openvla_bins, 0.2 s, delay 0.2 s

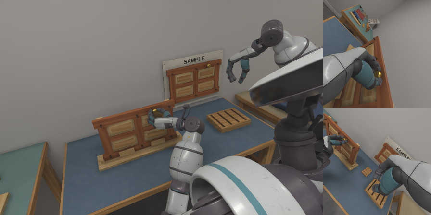R 382 -146 936, 9 86 50, -63 -33 70, 20, tips 21 38 154, 34 78 155, 9 78 155. L -34 26 1029, -38 -44 82, 88 -43 17, 23, tips 22 -36 153, 34 -79 155, 9 -80 154. Base. Camera 1610, -9 -86 -50

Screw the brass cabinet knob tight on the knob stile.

128 128 128 128 128 128 43 128 128 128 128 128 128 128 128 128 128 128 128 97 92 195 17 128 128 128 128 128 128 128 128 128 128 128 128
